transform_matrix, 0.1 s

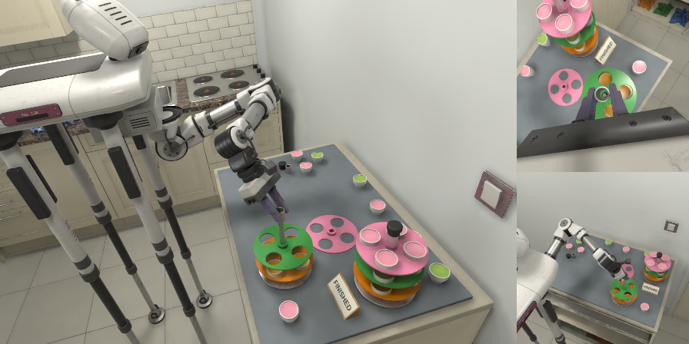R 507 -421 237, 39 -39 -84, -70 -71 0, 24. Base. Camera 372 -1018 808, 12 81 -58, 97 -23 -11
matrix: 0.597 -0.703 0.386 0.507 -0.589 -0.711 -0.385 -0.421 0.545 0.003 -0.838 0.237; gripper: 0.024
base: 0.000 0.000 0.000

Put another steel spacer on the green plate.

matrix: 0.597 -0.703 0.386 0.507 -0.588 -0.711 -0.385 -0.421 0.545 0.003 -0.838 0.221; gripper: 0.000
